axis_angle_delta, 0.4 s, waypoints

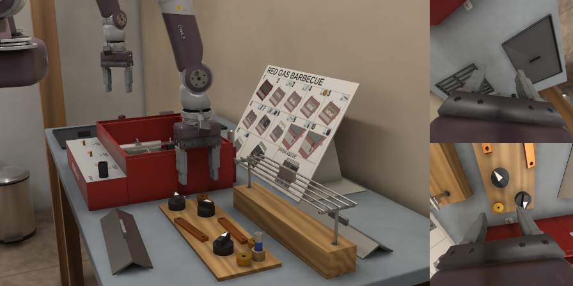R 433 -264 71, 0 0 -100, -100 0 0, 64. L 399 380 178, -1 -1 -100, -77 64 0, 64. Base. Camera 67 -1244 439, 37 89 -27, 92 -39 -2

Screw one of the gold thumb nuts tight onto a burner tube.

right position: 0.1 -0.1 -0.2; gripper: 4.2
left position: 0.1 0.0 0.0; rotation: -0.38 0.93 0.01 0.1
base: 0.0 0.0 0.0
